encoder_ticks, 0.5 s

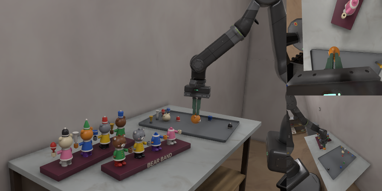R joints -7 31 101 0 48 -84, 480 -13 132, 0 0 -100, 100 3 0, 5. Torso joints 441. Base. Camera 254 1192 458, 37 -91 -21, -93 -38 2
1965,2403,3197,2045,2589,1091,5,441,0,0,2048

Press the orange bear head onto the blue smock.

1825,2435,3065,2049,2692,1356,0,441,0,0,2048
